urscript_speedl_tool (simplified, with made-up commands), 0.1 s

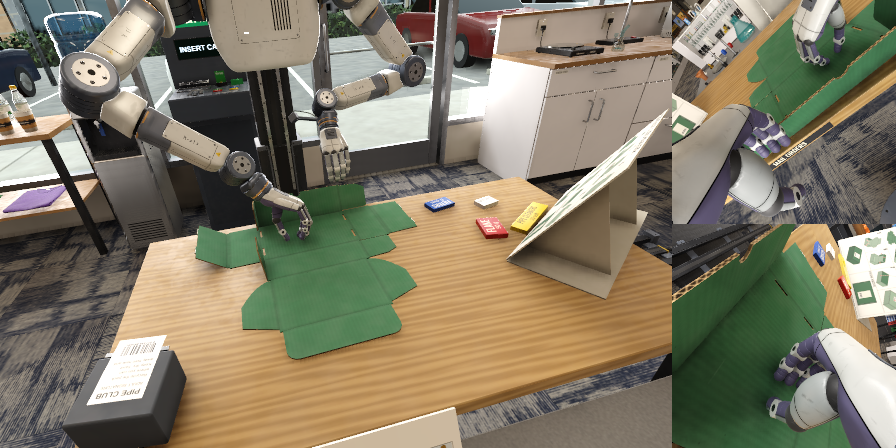R -148 510 786, 7 97 -23, 96 0 27, 20, tips 15 28 124, 21 61 124, 4 64 125, -12 65 121, -28 67 109. L -47 448 1013, 2 100 -9, -18 9 98, 47, tips 15 -16 124, 21 -77 125, 4 -78 125, -12 -79 122, -27 -80 109. Base. Camera 528, -4 53 85, 100 7 0

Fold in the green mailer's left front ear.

right: speedl(in_tool([0.000, 0.000, 0.000, 0.00, 0.00, 0.00]), a=5)
right: rq_move(196)
right: set_thumb([0.000, 0.000, 0.000])
right: set_index([0.001, 0.000, 0.010])
right: set_middle([0.000, 0.000, 0.000])
right: set_ring([0.000, 0.000, 0.000])
right: set_little([0.000, 0.000, 0.000])
left: speedl(in_tool([-0.161, 0.017, 0.152, -0.04, 0.01, -0.03]), a=5)
left: rq_move(131)
left: set_thumb([0.000, 0.000, 0.000])
left: set_index([0.000, 0.000, 0.000])
left: set_middle([0.000, 0.000, 0.000])
left: set_ring([0.000, 0.000, 0.000])
left: set_little([0.000, 0.000, 0.000])
set_base([0.000, 0.000, 0.00])
